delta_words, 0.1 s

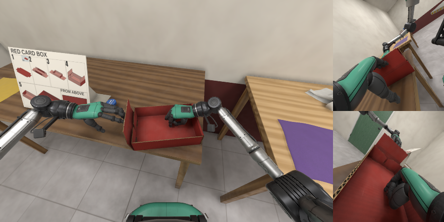R 17 492 348, -43 90 3, -90 -43 6, 0, tips 21 44 81, 18 42 122, 6 44 74, -10 40 67, -23 38 59. L -218 417 293, 51 86 4, -85 52 -10, 96, tips 15 12 123, 21 -104 125, 4 -106 125, -12 -107 121, -28 -104 102. Base. Head 0 42. Camera 1307, 0 75 66, 100 0 0

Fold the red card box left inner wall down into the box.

R right 1 down 10 tipaway 0t500500500i500497498m500500500r500499500l500500500 L right 9 up 2 away 7 tipaway 0t500499500i500498500m500498499r500500500l500500500 B500500500 E499500
